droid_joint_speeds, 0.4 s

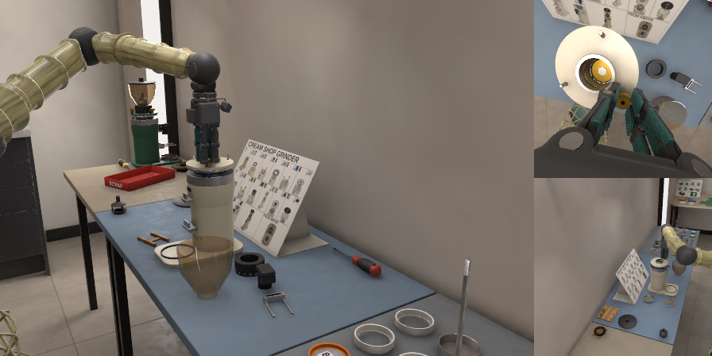R joints 113 -15 -86 118 69 -82 115, 489 -593 302, 0 0 -100, -57 -82 0, 21. Torso joints 604. Base. Camera -569 -1347 594, 85 46 -27, 47 -88 -1

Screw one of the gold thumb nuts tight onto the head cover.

[-0.16, 0.00, -0.16, 0.00, 0.09, -0.17, 1.66, 1.00, -0.003, 0.000, 0.000, 0.000]
